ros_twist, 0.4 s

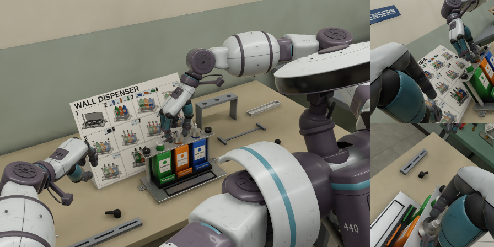R 617 140 966, -1 -1 -100, -18 98 -1, 20, tips 21 30 153, 22 86 155, 9 54 92. L 504 451 1014, 42 -41 -81, -58 57 -58, 4, tips 21 -41 153, 24 -76 155, 8 -54 93. Base. Camera -383 575 1671, 77 -36 -52, -43 -90 -2

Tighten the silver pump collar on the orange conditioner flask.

right_twist: {linear: {x: -0.002, y: -0.003, z: -0.003}, angular: {x: -0.02, y: -0.03, z: -0.95}}
right_gripper: {position: 0.013}
right_thumb: {thumb_x: 0.002, thumb_y: 0.007, thumb_z: -0.002}
right_index: {index_x: 0.002, index_y: -0.010, index_z: -0.002}
right_middle: {middle_x: 0.000, middle_y: 0.000, middle_z: 0.000}
left_twist: {linear: {x: 0.000, y: 0.000, z: 0.000}, angular: {x: 0.00, y: 0.00, z: 0.00}}
left_gripper: {position: 0.004}
left_thumb: {thumb_x: 0.000, thumb_y: 0.000, thumb_z: 0.000}
left_index: {index_x: 0.000, index_y: 0.000, index_z: 0.000}
left_middle: {middle_x: 0.000, middle_y: 0.000, middle_z: 0.000}
cmd_vel: {linear: {x: 0.000, y: 0.000}, angular: {z: 0.000}}
